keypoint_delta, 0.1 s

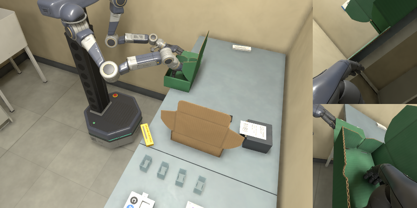R 140 886 1011, 0 100 -1, 84 1 54, 70, tips 15 4 124, 22 91 126, 3 88 125, -12 89 122, -28 91 108. L 159 980 1313, 52 82 -25, -74 57 35, 96, tips 15 12 123, 21 -106 124, 4 -106 126, -13 -107 121, -28 -104 102. Base. Camera 1783, 0 74 67, 100 0 0

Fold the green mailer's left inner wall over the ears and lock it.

R503519503483494490490506495t500500500i501502499m499505502r500500500l500500500 L501474499518495492509481499t500500501i500499500m500500500l500500500 B500500500
